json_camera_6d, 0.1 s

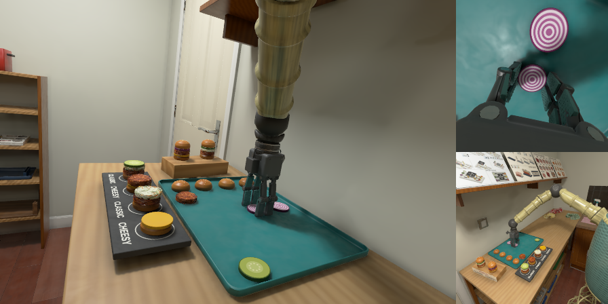R 79 142 660, -14 97 20, 48 24 -84, 51. Base. Camera 285, 14 -97 -21
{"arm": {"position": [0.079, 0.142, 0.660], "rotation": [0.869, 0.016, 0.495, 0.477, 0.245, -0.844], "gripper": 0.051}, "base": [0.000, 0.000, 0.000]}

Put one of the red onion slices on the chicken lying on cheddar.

{"arm": {"position": [0.080, 0.133, 0.658], "rotation": [0.869, 0.015, 0.495, 0.477, 0.245, -0.844], "gripper": 0.049}, "base": [0.000, 0.000, 0.000]}
